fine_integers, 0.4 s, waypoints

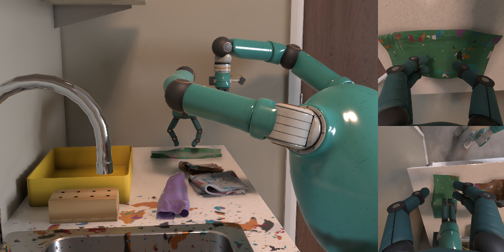R 488 -55 147, 0 0 -100, -68 74 0, 45, tips 0 -32 146, 12 31 146, -12 30 146. L 577 45 48, 0 -1 -100, 80 59 0, 44, tips 0 31 145, 12 -30 146, -12 -30 147. Base. Camera -451 1310 412, 61 -77 -18, -78 -62 -1
48788,-5493,14698,11416,-29221,-30,4524,0,-3179,14558,1151,3069,14638,-1152,3039,14637,57699,4520,4759,14126,27992,-55,4388,0,3088,14544,1152,-3037,14642,-1151,-2982,14661,0,0,0

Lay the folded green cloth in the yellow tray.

48772,-5507,14803,11417,-29223,-30,4504,0,-3190,14554,1151,3080,14631,-1152,3050,14630,57441,4228,4543,13493,28393,-185,4377,0,3068,14543,1151,-3009,14635,-1151,-2957,14661,-1,-1,-1
